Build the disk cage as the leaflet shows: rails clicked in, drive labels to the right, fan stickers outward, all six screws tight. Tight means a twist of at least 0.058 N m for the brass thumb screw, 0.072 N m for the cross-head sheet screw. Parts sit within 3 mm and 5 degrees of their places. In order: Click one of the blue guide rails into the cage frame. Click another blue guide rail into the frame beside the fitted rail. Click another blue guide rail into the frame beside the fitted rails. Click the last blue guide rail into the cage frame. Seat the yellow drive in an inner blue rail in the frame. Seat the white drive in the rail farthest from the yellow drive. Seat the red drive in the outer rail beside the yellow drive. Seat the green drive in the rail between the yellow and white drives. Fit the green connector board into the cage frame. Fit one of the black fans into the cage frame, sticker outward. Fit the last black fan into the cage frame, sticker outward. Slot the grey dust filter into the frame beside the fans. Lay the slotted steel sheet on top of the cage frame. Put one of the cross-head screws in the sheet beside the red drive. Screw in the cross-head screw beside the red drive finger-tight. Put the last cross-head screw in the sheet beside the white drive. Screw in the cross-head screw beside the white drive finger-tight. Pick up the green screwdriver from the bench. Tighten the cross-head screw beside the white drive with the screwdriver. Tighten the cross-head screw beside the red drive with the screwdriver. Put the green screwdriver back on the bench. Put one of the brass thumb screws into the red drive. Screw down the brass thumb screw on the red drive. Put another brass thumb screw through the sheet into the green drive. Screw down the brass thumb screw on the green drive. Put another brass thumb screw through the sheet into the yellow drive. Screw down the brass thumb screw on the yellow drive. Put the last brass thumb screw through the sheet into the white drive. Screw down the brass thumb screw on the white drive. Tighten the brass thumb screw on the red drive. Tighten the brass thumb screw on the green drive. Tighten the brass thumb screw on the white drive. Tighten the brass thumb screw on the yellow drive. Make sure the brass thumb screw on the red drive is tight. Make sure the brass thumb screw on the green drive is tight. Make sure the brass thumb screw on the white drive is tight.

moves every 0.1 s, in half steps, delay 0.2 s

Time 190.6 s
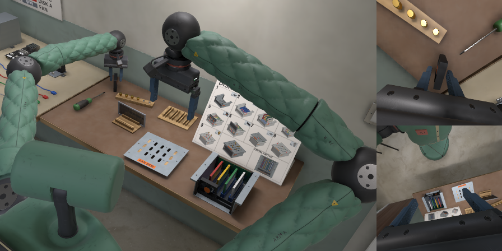C537 R511639447500600500417500555110e611622381 L444744643500600500401500490036e377678535

hold
hold
hold
hold
hold
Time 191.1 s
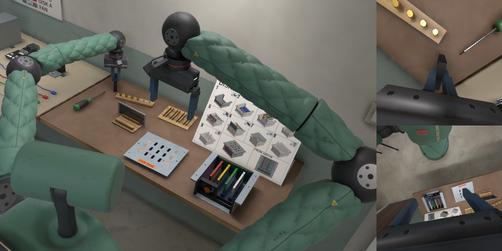C537 R511639447500600500417500555110e611622381 L444744643500600500401500490015e377678535

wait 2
L502458498e527490504
L503420495e529476502
L511392480e522464497
L523390464500504502500e515464492
L541410439500518502500e505468491
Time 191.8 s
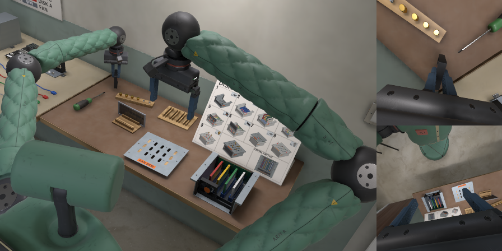C537 R511639447500600500417500555110e611622381 L445734643500600500401500490015e377672534

L558448418500532500500e495480493
L567476407500540500500e491490493
L574490398498542500500e493496495
L575496394498540498500e500498500
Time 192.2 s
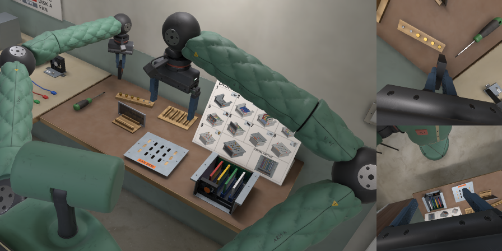C537 R511639447500600500417500555110e611622381 L455718629499600501400499507015e372665530

L577496391498538498500e506496501
L577498391498538500500e515496504
L577498393500538500500e519496505
L579498393500538500500e525496506
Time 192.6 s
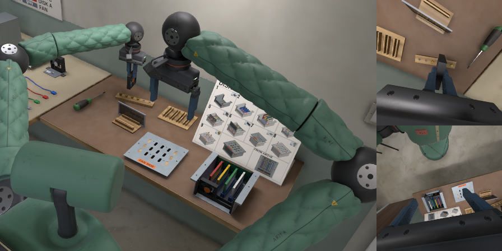C537 R511639447500600500417500555110e611622381 L471717606500600501407499536015e370663529

L577498391498538500500e534494509
L577498391498538500500e538496510
L577498391498540498500e542492510
L577500393498538498500e548492511
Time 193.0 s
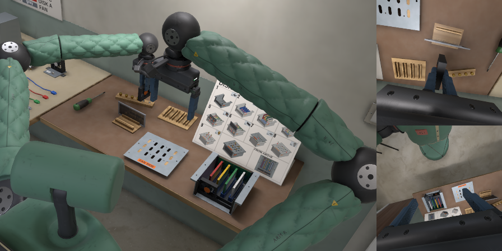C537 R511638447500600500417500555110e611621381 L488717583499600501421499561015e374661529

L577498395500536500500e554492512
L577498393500538500500e560492511
L577498391498538500500e566490510
L575498396498538500500e568490510
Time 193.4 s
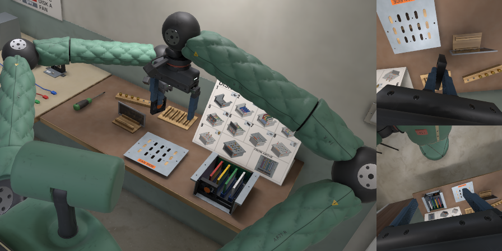C537 R511639447500600500417500555110e611621381 L505717560500600501442499581015e383657530

L575498394500538498500e574492509
L573496396500536498500e576492507
L575496396500538500500e584492506
L575496396500538500500e590496505
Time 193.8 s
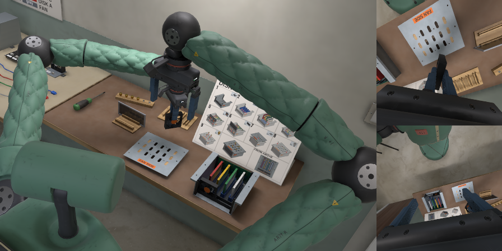C537 R511639447500600500417500555110e610621381 L521718537500600501468499595015e397654531

L577498393500536500500e593498502
L575498394498536500500e597494498
L573498396498538500500e596496494
L575496394500538498500e602500491
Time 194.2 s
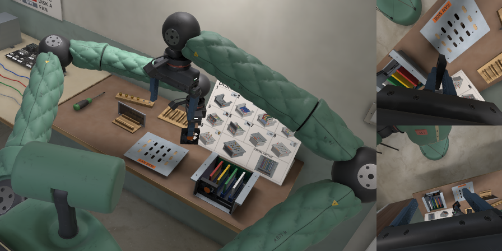C537 R511639447500600500417500555110e610621381 L538718514500600501496499600015e416651531

L575496394500538498500e603502486
L574496398500536500500e605502482
L572498398500536500500e606508480
L570498400500536498500e602510477
